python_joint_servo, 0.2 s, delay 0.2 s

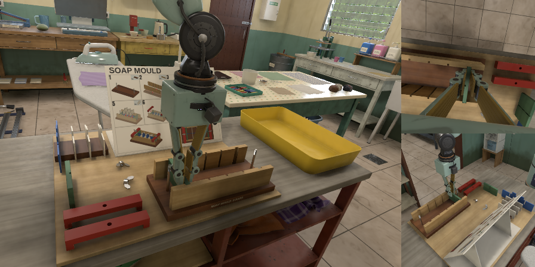R joints 23 45 92 0 42 66, 806 -332 100, 0 0 -100, -100 0 0, 11. Torso joints 155. Camera 562 -785 484, 46 77 -45, 88 -46 13
arm.servo_j([0.405, 0.793, 1.614, 0.006, 0.731, 1.158])
arm.gripper.move(0.011)
torso.move(0.155)

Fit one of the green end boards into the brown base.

arm.servo_j([0.405, 0.794, 1.614, 0.004, 0.731, 1.160])
arm.gripper.move(0.028)
